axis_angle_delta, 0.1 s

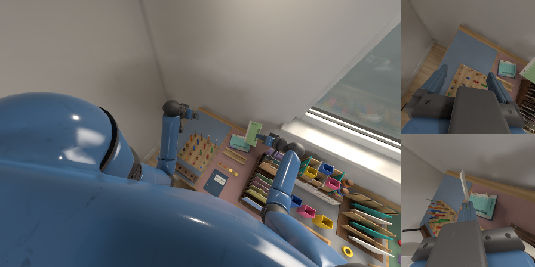R 622 -118 978, 47 64 -60, 50 -76 -41, 2. L 510 300 1084, 57 0 -82, 13 -99 9, 94. Base. Camera 92 29 1695, 47 22 -86, 43 -90 0

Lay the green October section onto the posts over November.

right position: 0.2 2.8 -3.0; rotation: 0.54 0.07 -0.84 23.6; gripper: 0.0
left position: 0.0 0.0 0.0
base: 0.0 0.0 0.0
